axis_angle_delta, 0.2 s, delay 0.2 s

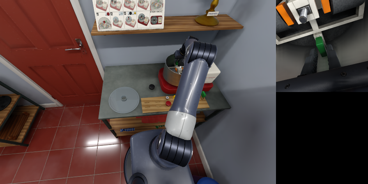R 703 -264 183, 35 1 -94, 2 100 2, 23. Base. Camera 13 145 773, 57 -6 -82, -11 -99 0

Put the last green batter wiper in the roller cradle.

position: -2.7 -1.6 4.7; rotation: -0.17 0.99 -0.01 1.9; gripper: 2.8
